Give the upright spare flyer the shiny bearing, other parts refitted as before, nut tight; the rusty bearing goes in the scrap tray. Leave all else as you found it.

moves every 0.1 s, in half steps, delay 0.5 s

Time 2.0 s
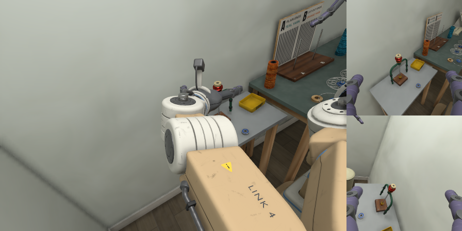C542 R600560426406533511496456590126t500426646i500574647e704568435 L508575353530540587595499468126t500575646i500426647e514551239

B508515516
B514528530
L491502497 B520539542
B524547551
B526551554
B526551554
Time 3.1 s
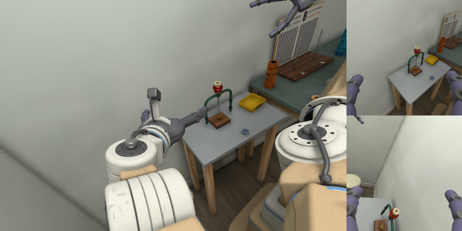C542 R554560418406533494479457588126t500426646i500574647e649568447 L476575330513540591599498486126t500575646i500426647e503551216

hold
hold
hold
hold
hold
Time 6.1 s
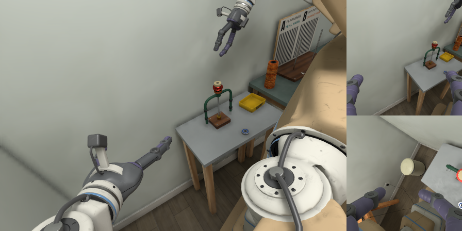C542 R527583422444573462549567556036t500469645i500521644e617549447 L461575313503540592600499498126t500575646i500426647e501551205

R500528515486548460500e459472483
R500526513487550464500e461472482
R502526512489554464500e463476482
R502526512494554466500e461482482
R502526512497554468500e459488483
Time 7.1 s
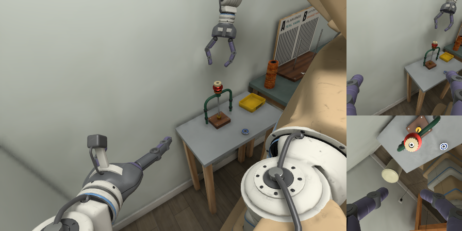C542 R527600430475592471592514465050t500467646i500533646e598534439 L461575312503540592600499498126t500575646i500426647e501551205

R503526511506558479500e468502484
R501526510509562481500e467508487
R501526510510562484500e469504486
R503526510511560486500e473504487
R502524508511556488500
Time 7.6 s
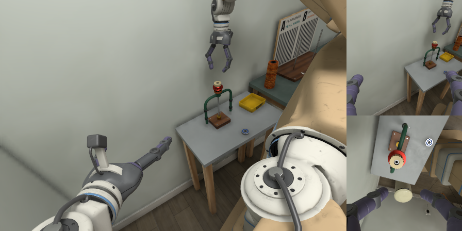C542 R527607434487597481565494424050t500467646i500533646e590533435 L461575312503539592600499498126t500575646i500426647e501551205

R502518508510546493500
R504512505509532495500e484500490
R504506501506516498500e488492489
R504500499502506499500
hold
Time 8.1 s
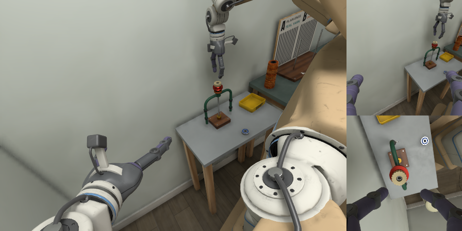C542 R527615437497600495507495400050t500467646i500533646e581535431 L461575312503540592600499498126t500575646i500426647e501551205

hold
hold
hold
R504496499
R506494498
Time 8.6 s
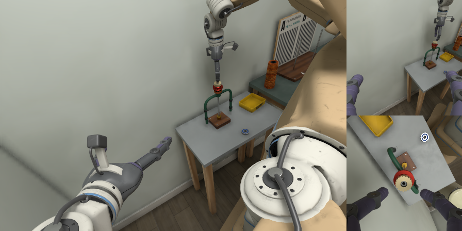C542 R527618438500600501486501401050t500467646i500533646e580534430 L461575312503539592600499498126t500575646i500426647e501551205

hold
R504498501
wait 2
R502510501
R501524502
R501534502
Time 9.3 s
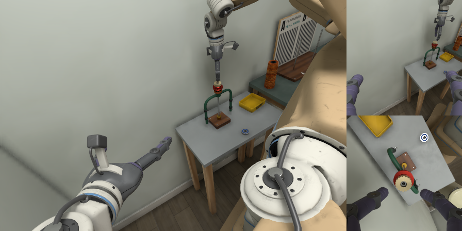C542 R527618438500600500486500401050t500467646i500533646e580534430 L461575312503539592600499498126t500575646i500426647e501551205

R502536501t500504500i500496500
R504532499
R504524499t500504500i500496500
R504514499t500504500i500496500
Rt500504500i500496500
Rt500504500i500496500
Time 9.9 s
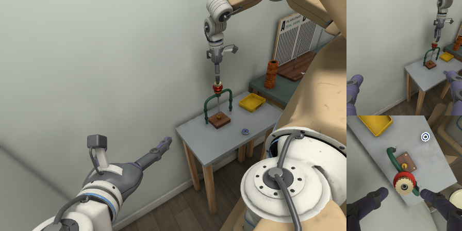C542 R527624439500600500486500401049t500467646i500533646e579538432 L461575312503540592600499498126t500575646i500426647e501551205

Rt500504500i500496500
Rt500504500i500496500
Rt500504500i500496500
R502498501498498501500t500499500i500499500
R502498499498492501500t500513496i500481494
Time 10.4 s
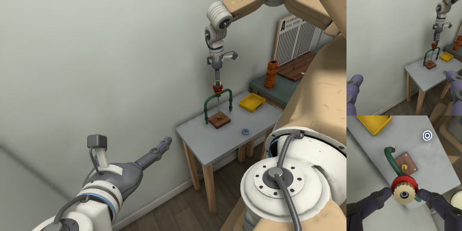C542 R527629439500600500486500401036t500474646i500527646e578541432 L461575312503540592600499498126t500575646i500426647e501551205

R502498499500482500500t500526488i500463481
R502498501500462500500t500535481i500452469
R502496501500442500500
R504496499501420502500t500534481i500452469
R504496499501402502500e499494496
R504496499500394500500e498502499
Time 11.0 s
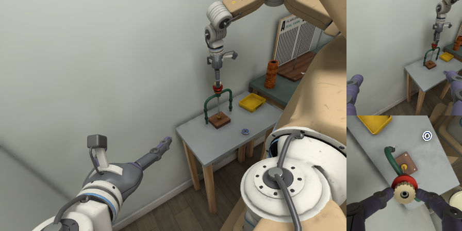C542 R527629439500600499488499401029t500477646i500523646e578541432 L461575312503539592600499498126t500575646i500426647e501551205

R504496499500392500500e496504499
R504496499500394500500
R504496501501396502500e498500499
R504496501501392502500
R504496501500392500500e498504501
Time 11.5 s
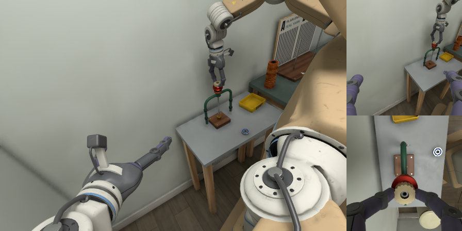C542 R526629439500600500557500418026t500479645i500522646e578539431 L461575312503540592600499498126t500575646i500426647e501551205

R504496501500394500500
R504496501500392500500e498500499
R504496501501394502500e498504501
R504496501500394500500t500527488i500461480e500502500
R504496501500394500500t500509497i500485496
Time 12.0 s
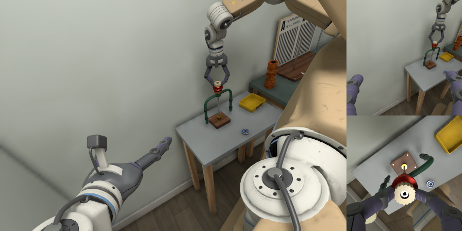C542 R526629439500600500600500495026t500479645i500522646e578538431 L461575312503539592600499498126t500575646i500426647e501551205

R502496501500398500500t500499500i500501500
R502496501498414501500t500497500i500503500
R504498501498436501500t500496500i500505500
R504498501501488502500i500503500
R504498499500542500500
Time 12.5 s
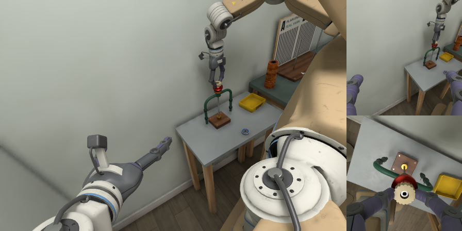C542 R526629439500600500557500582026t500479645i500522646e578539431 L461575312503540592600499498126t500575646i500426647e501551205

R502498499500580500500i500502500
R502498499500600500500t500499500
R504498499500608500500t500498500i500502500
R504498501500610500500
R504498499500608500500
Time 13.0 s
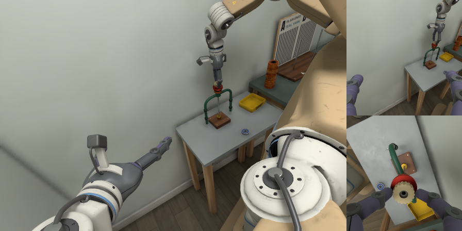C542 R527629439500600500504500600036t500473645i500526646e578537430 L461575312503540592600499498126t500575646i500426647e501551205

R502498499500610500500
R502498499500608500500e496506499
R504498499502608499500e496496495
R504496499502608499500
R502496501500610500500e495500497
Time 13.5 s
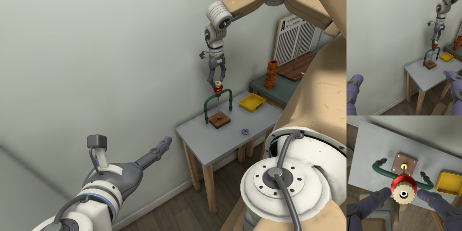C542 R527629439500600500578500563040t500472646i500528646e578541433 L461575312503540592600499498126t500575646i500426647e501551205

R504498501500610500500
R504498499500610500500e498500499
R504500499500612500500e497498497
R504498499500610500500e497498497
R502498499500608500500e497498497
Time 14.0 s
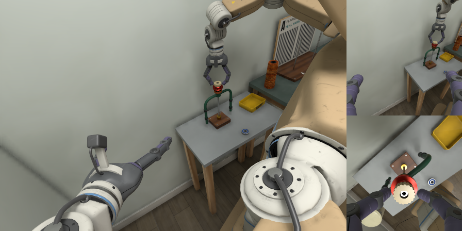C542 R526628439500600500594500465040t500471646i500528646e579543434 L461575312503539592600499498126t500575646i500426647e501551205

R502496501500608500500
R502496501500610500500e500502500
R504500501500610500500e498500499
R504498499500608500500e498500499
R504498499500608500500e498502499
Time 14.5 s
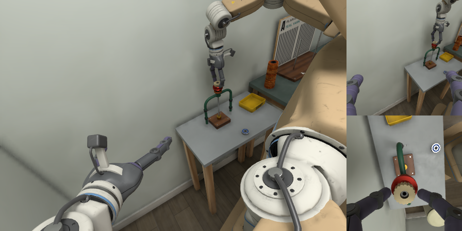C542 R527629439500600500517500401041t500471646i500528646e578543433 L461575312503539592600499498126t500575646i500426647e501551205

R504498499500608500500e498502499
R502498499500608500500e497498497
R502498499500606500500
R504496499500608500500e500502500
R504498501500608500500
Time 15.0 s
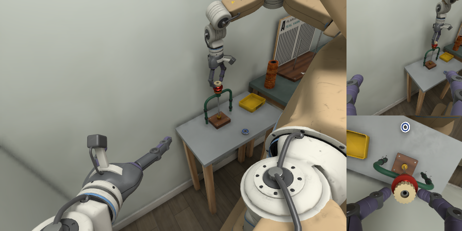C542 R527628439500600500418500443041t500471646i500528646e578543433 L461575312503539592600499498126t500575646i500426647e501551205

R504498501502604499500t500504500i500496500e498502499
R504498501500590500500
R502496499501570502500i500496500
R502498499501540502500t500504500i500496500
Ri500496500
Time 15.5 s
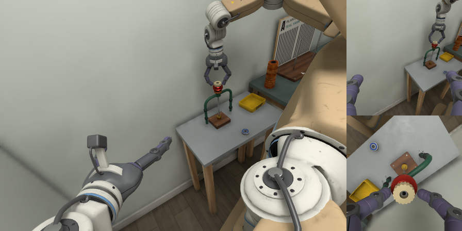C542 R527628439500600500409500542041t500471646i500528646e578544434 L461575312503540592600499498126t500575646i500426647e501551205

Rt500499500i500496500
R502498499500500500500t500506499i500491498
R504498499500496500500t500520493i500473489
R504498499500472500500t500530487i500461479e496488493
R504498501500444500500t500524489i500466482
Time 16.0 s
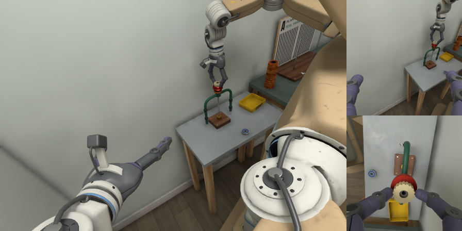C542 R527628439500600500451500587032t500475646i500524646e579545434 L461575312503540592600499498126t500575646i500426647e501551205

R502498501500418500500t500522491i500468485
R502498501500400500500t500520492i500471487
R504496501500392500500t500519493i500473488
R504496501500392500500t500518494i500474490
R502498501500388500500t500517494i500475490
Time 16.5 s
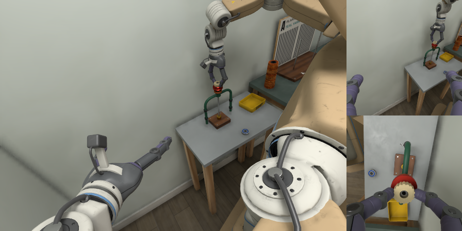C542 R527628439500600500444500583027t500478646i500521646e579544434 L461575312503540592600499498126t500575646i500426647e501551205

R504498501500392500500e496496495
R504498501500392500500t500516494i500476490
R504498501500392500500i500476491e498500499
R504498501500390500500i500477491
R502498501500392500500e496504499
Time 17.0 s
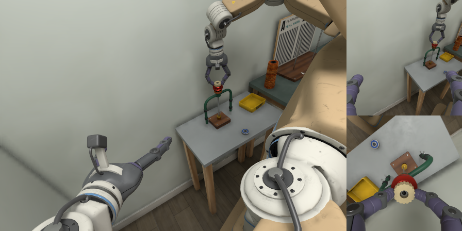C542 R526628439500600500400500496027t500478646i500522646e578539432 L461575312503540592600499498126t500575646i500426647e501551205

R502498501500390500500t500515495e496508501
R504498501500390500500
R504498501500390500500e497498497
R502498501500390500500e496504499
R502498501500392500500
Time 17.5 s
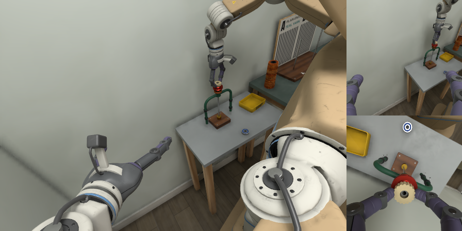C542 R527628439500600500453500412028t500478645i500522646e578539431 L461575312503540592600499498126t500575646i500426647e501551205

R504498501500390500500e498500499
R504498501500392500500e499508502
R504498501500392500500
R504498501501390502500e498500499
R504498501501390502500
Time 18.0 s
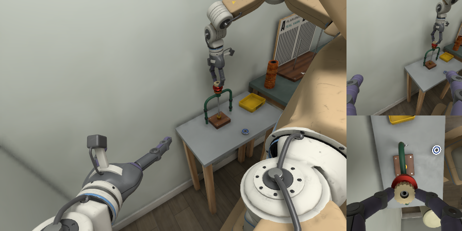C542 R526628439500600500552499414028t500478646i500522646e578538431 L461575312503539592600499498126t500575646i500426647e501551205

R502498501500390500500e498502499
R502498501500388500500e496506499
R502498501500390500500e496504499
R502498501500392500500e498502499
R502498501500392500500
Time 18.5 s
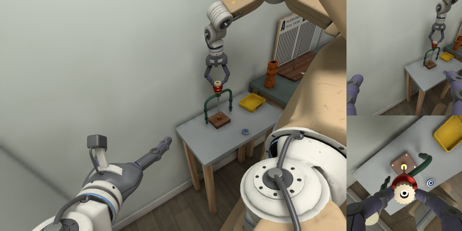C542 R527628439500600500599500490028t500478646i500522646e578539431 L461575312503539592600499498126t500575646i500426647e501551205

R502498501500394500500t500512496i500483494
R504498501500406500500t500504499i500494499
R504498501500434500500t500499500i500501500
R502498499500488500500t500497500i500503500
R502498499500542500500t500496500i500505500
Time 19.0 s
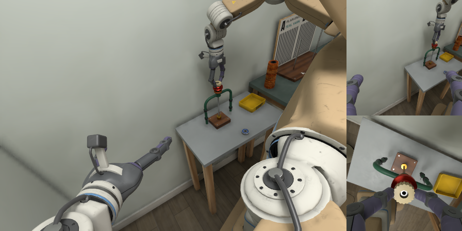C542 R527628439500600500559500581028t500477646i500522646e578539431 L461575312503539592600499498126t500575646i500426647e501551205

R504498499501580502500t500496500i500506500
R504498499501600502500i500504500
R504498499500610500500
R502498499500608500500
R502498499500610500500
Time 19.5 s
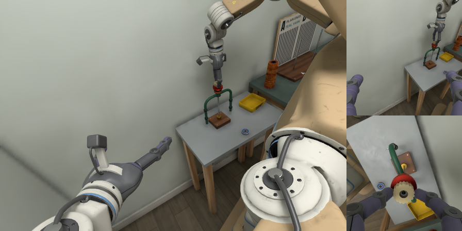C542 R527628439501600500504500600033t500474646i500524646e578537430 L461575312503540592600499498126t500575646i500426647e501551205

R502496501500608500500
R504498499500610500500e498504501
R504498499500608500500e497496497
R504498499500610500500
R502498499500610500500e497498497
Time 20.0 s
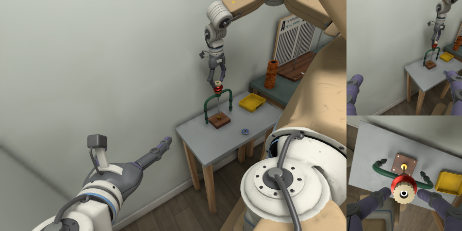C542 R527628439500600500578500562041t500471646i500528646e578541432 L461575312503540592600499498126t500575646i500426647e501551205

R504498501500610500500
R504496499500608500500e495500497
R504498499500608500500e494498495
R504498499500610500500e495500497
R502498501500612500500e495500497
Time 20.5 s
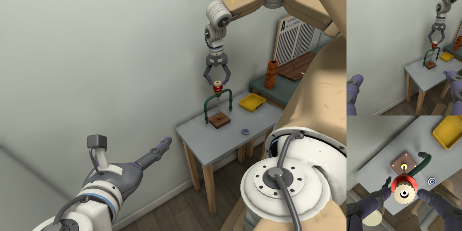C542 R526628439500600500594500465041t500471646i500528646e579543434 L461575312503539592600499498126t500575646i500426647e501551205

R502498501500610500500
R504498499500608500500e498500499
R504498499500608500500e496494495
R504496499500608500500
R504496501500608500500e496504499
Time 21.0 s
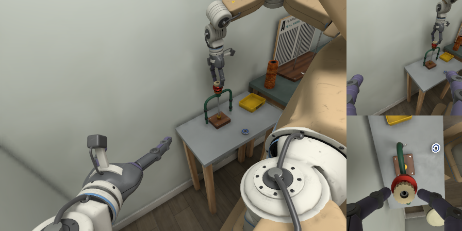C542 R527628439500600500507500400041t500471646i500528646e579542433 L461575312503539592600499498126t500575646i500426647e501551205

R504498501500608500500e498500499
R502498499500608500500e497498497
R504498501500608500500e498502499
R504498501500608500500e498502499
R502498499500612500500
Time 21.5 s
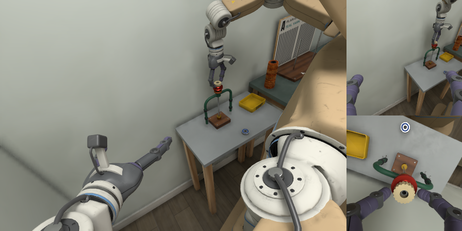C542 R527628439500600500418500443041t500471646i500528646e579543433 L461575312503539592600499498126t500575646i500426647e501551205

R502498499500608500500t500505500i500495500e498502499
R504498499500592500500
R504496499501570502500t500505500i500495500
R504498501501538502500t500505500i500495500
R504498501500512500500t500501500i500495500
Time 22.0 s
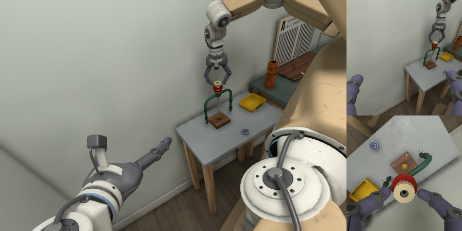C542 R527628439500600500405500532041t500471646i500528646e579543433 L461575312503540592600499498126t500575646i500426647e501551205

Rt500503499i500496499
Rt500509497i500488496
R502498499500496500500t500515494i500480492
R502498499500472500500t500516494i500478491
R502498499500444500500t500516495
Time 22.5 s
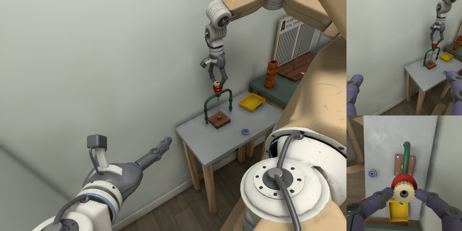C542 R527628439500600500451500587031t500476646i500523647e579544434 L461575312503539592600499498126t500575646i500426647e501551205

R502498499500418500500t500516495e497482490
R502498499500400500500
R504496501501394502500
R504496501501392502500
R502498501500390500500
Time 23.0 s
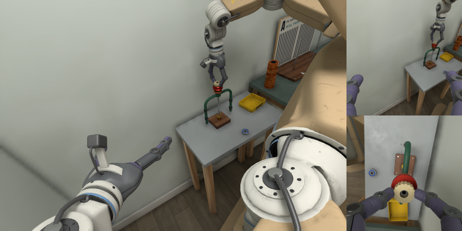C542 R527628439500600500439500579027t500478646i500521646e578544434 L461575312503540592600499498126t500575646i500426647e501551205

R502498499500390500500e492498494
R504496499500390500500
R504498501500390500500e498502499
R504498501500390500500
R504496501500392500500e498500499
